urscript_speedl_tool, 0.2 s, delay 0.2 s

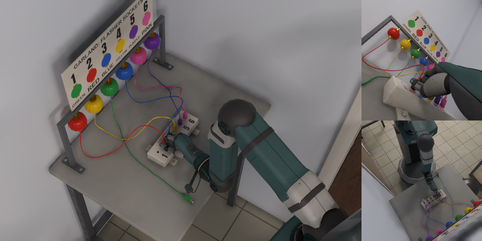R -28 1462 919, -57 61 55, -33 -79 52, 0, tips 42 53 116, 21 53 122, 6 34 76. Camera 1501, 1 82 57, 100 -1 0

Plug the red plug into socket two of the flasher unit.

speedl(in_tool([0.000, 0.000, 0.002, 0.00, 0.00, 0.00]), a=5)
rq_move(255)
set_thumb([-0.009, 0.004, -0.002])
set_index([0.000, 0.000, 0.000])
set_middle([0.000, 0.000, 0.000])
